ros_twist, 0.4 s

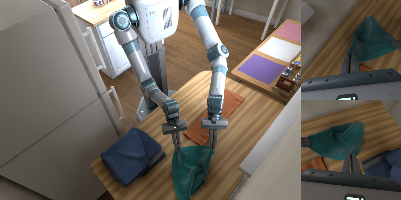R 707 -288 872, 45 -16 -88, -33 -94 0, 5. L 798 -124 872, 42 -31 -85, -59 -81 0, 5. Base. Camera 1108 -550 1882, -60 23 -76, 49 86 -12

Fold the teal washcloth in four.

right_twist: {linear: {x: 0.000, y: 0.001, z: 0.089}, angular: {x: 0.00, y: 0.00, z: 0.00}}
right_gripper: {position: 0.007}
left_twist: {linear: {x: -0.002, y: -0.001, z: 0.087}, angular: {x: 0.00, y: 0.00, z: 0.00}}
left_gripper: {position: 0.007}
cmd_vel: {linear: {x: 0.000, y: 0.000}, angular: {z: 0.000}}
